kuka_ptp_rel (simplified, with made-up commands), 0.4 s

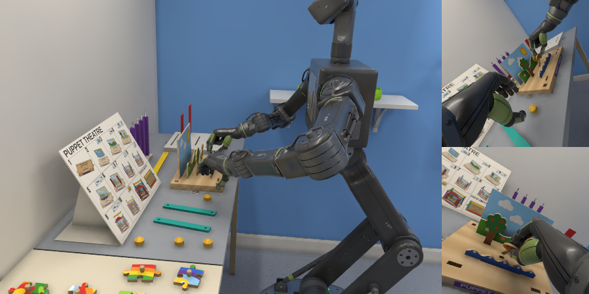R joints 27 43 -64 131 -16 -75 83, 441 -105 890, 46 18 -87, 89 -9 45, 0, tips 15 38 124, 24 53 125, 6 53 126, -10 42 56, -22 42 51. L joints 58 74 -93 125 1 -5 63, 400 150 896, 31 -39 -87, -54 68 -49, 45, tips 15 -17 124, 21 -76 125, 4 -77 125, -12 -78 122, -27 -79 109. Torso joints 428. Base. Camera 263 1333 1413, 10 -94 -32, -99 -11 2

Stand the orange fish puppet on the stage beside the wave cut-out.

R: PTP_REL {A1 -1.97, A2 -0.78, A3 -0.35, A4 -0.71, A5 -3.51, A6 -0.25, A7 1.90}
R: GRIP(0.0)
L: GRIP(45.4)
